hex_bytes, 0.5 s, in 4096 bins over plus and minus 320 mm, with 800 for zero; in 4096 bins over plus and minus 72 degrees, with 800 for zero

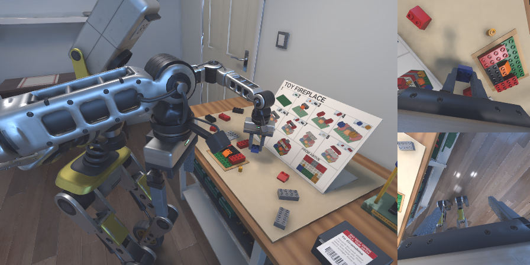R -41 304 301, 0 100 0, -35 0 -94, 110. L 236 516 729, 0 100 0, -95 0 32, 31. Base. Camera 588, 0 52 85, 100 -1 0

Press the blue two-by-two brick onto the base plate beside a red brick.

800800800800800800000855B037E18057F9BA4D6E800800800
